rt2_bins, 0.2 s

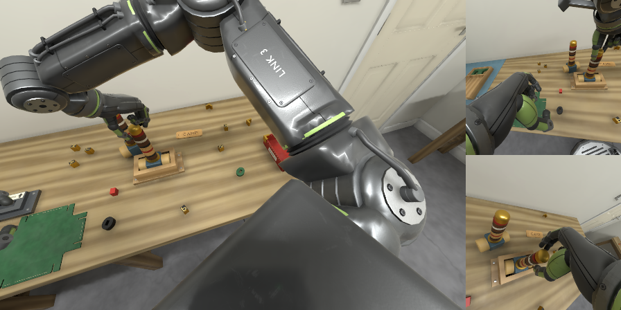R 515 -71 203, -1 -1 -100, 44 -90 1, 42, tips 15 18 124, 24 75 125, 6 75 125, -10 41 62, -22 39 55. L 403 175 236, 0 -39 -92, -100 1 -1, 29, tips 16 -16 107, 16 -77 108, 6 -44 74, -10 -40 66, -21 -39 59. Base. Head -41 53. Camera 78 -47 547, 45 -40 -80, -66 -75 0

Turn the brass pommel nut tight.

0 128 127 128 128 128 199 143 128 128 128 128 128 128 128 128 128 128 128 129 128 128 128 128 128 128 128 128 128 177 128 128 128 128 128 128 128 128 128 128 128 128 128 128 128 128 128 128 128 128
